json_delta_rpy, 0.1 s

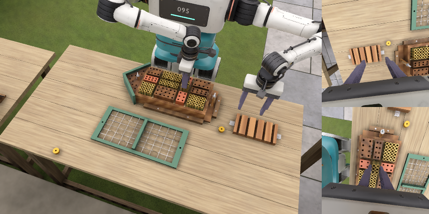R 294 72 117, 0 -1 -100, 100 0 0, 29. L 360 360 143, 0 0 -100, 0 -100 0, 75. Base. Camera 1034 201 1029, -53 -17 -83, -32 95 1

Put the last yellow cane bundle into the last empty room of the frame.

{"right": {"position": {"x": -0.1, "y": 0.0, "z": -2.0}, "grip": 0.14}}
